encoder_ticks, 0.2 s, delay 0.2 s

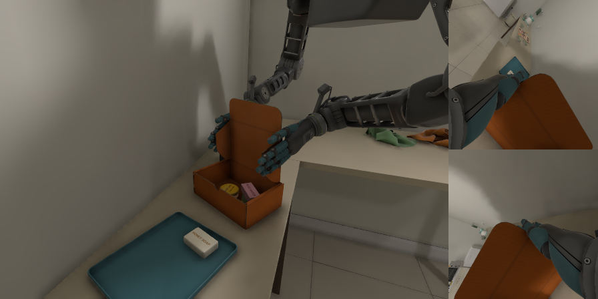R joints -9 27 -48 109 38 -15 74, 314 86 192, -9 98 -15, 92 2 -40, 30, tips 58 103 73, 27 144 96, 4 154 102, -18 145 97. L joints 5 48 -91 120 -62 -89 -147, 280 138 190, 86 -49 -16, -39 -83 41, 29, tips 56 -104 74, 27 -144 97, 5 -152 105, -17 -144 98. Torso joints 553. Base. Camera 454 733 419, -12 -91 -40, -99 13 0
1940,2355,1501,3286,2482,1873,2894,30,58,103,73,27,144,96,4,154,102,-18,145,97,2107,2593,1013,3417,1338,1038,373,29,56,-104,74,27,-144,97,5,-152,105,-17,-144,98,553,0,0,2048

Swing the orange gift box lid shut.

1970,2311,1502,3250,2476,1822,2901,29,54,104,76,27,144,97,4,154,102,-19,143,100,2122,2596,1044,3410,1393,1063,385,29,53,-105,75,27,-144,97,5,-156,99,-17,-143,100,553,0,0,2048
